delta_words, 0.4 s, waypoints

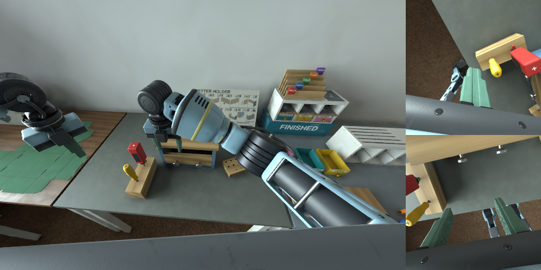R -125 388 326, 0 100 1, 100 0 -6, 66. L -395 346 270, 0 100 0, 69 0 73, 0. Base. Head -3 45. Camera 1424, 0 70 71, 100 0 0

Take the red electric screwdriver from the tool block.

R down 1 away 1 tipaway 0 L down 1 away 1 tipaway 0 B523555505
